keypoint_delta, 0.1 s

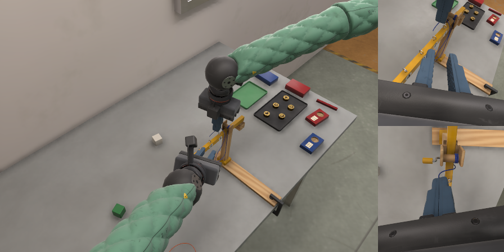R 84 724 646, 0 100 0, 86 0 -50, 0. L 50 714 536, 32 47 82, 93 -1 -36, 20. Camera 939, 0 74 67, 100 0 0

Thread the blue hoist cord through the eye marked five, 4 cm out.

R500501500 L497501500
